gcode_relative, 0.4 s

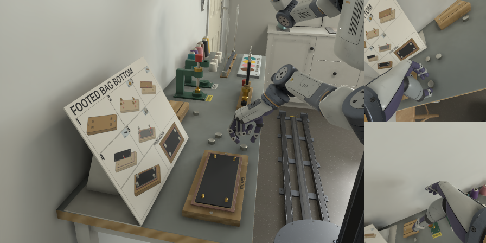R 544 -362 459, 49 66 -57, 75 -65 -11, 96, tips 15 -12 123, 21 106 124, 4 106 125, -13 107 122, -28 104 102. L 429 144 39, 0 0 -100, -100 1 0, 32, tips 15 -23 124, 23 -71 126, 6 -70 126, -10 -40 66, -21 -39 59. Base. Camera 576 1036 515, 5 -90 -43, -100 -6 2

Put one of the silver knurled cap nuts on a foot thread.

T2 G91 G1 X-0.6 Y-0.7 Z-20.1 A0.3 B-0.5 C0.0 S32.4
